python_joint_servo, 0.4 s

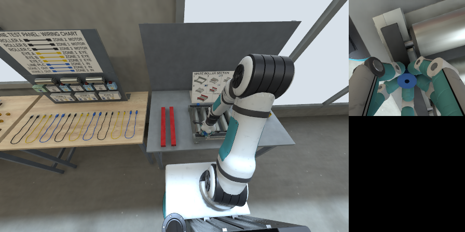R joints 12 26 133 -1 21 61, 426 -76 99, 0 -1 -100, 31 -95 0, 21, tips 0 -18 147, 17 -7 147, 13 14 147, -10 16 147, -18 -4 147. Torso joints 768. Base. Camera 16 182 886, 60 -3 -80, -6 -100 0
arm.servo_j([0.204, 0.457, 2.316, -0.012, 0.367, 1.062])
arm.gripper.move(0.021)
arm.move_thumb(0.000, -0.018, 0.147)
arm.move_index(0.017, -0.007, 0.147)
arm.move_middle(0.013, 0.014, 0.147)
arm.move_ring(-0.010, 0.016, 0.147)
arm.move_little(-0.018, -0.004, 0.147)
torso.move(0.768)
base.move(0.000, 0.000, 0.000)

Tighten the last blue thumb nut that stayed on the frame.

arm.servo_j([0.207, 0.457, 2.315, -0.001, 0.370, 1.912])
arm.gripper.move(0.006)
arm.move_thumb(0.000, -0.004, 0.139)
arm.move_index(-0.001, 0.004, 0.136)
arm.move_middle(-0.003, 0.000, 0.136)
arm.move_ring(-0.001, -0.002, 0.136)
arm.move_little(0.001, -0.004, 0.136)
